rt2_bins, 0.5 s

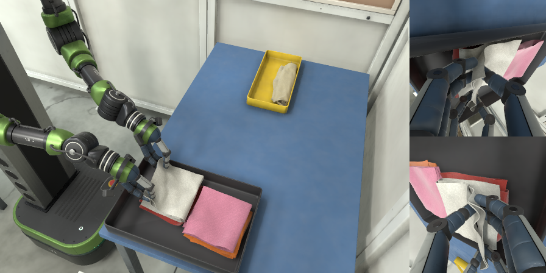R 601 -136 56, 53 8 -84, -85 4 -53, 0, tips 0 -8 146, 12 4 148, -12 4 148. L 596 -30 69, 52 -19 -83, 85 2 53, 0, tips 0 5 146, 12 -8 148, -12 -7 148. Base. Camera 946 -536 892, -25 60 -75, 92 39 0

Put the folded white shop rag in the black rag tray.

0 128 127 127 128 128 128 255 128 117 135 128 140 133 128 139 133 130 128 128 128 128 128 255 128 141 134 128 118 132 128 118 132 128 128 128
